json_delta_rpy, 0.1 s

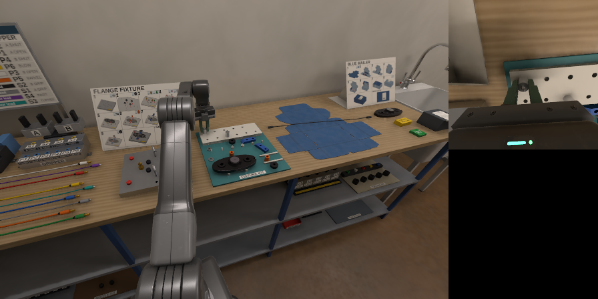R 734 -334 51, 0 0 -100, -17 -98 0, 21. Camera -90 -40 627, 69 -35 -63, -45 -89 0

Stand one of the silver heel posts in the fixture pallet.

{"arm": {"position": {"x": -1.1, "y": 4.3, "z": 11.4}, "grip": 0.09}}
